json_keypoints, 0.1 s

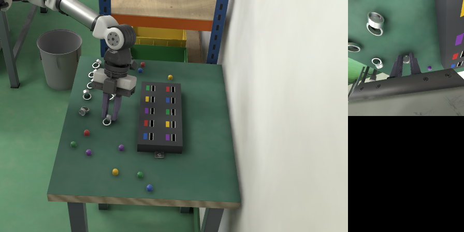R 669 -9 818, -18 -33 -93, 88 -48 0, 19. Camera 577 -927 1701, 21 69 -69, 97 -22 8
{"arm": {"points": [690.2, 29.9, 929.8, 651.5, -0.1, 818.5, 686.1, -18.8, 818.5]}}

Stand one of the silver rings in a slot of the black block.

{"arm": {"points": [691.1, 29.4, 942.2, 653.3, 0.0, 830.5, 686.9, -18.2, 830.5]}}
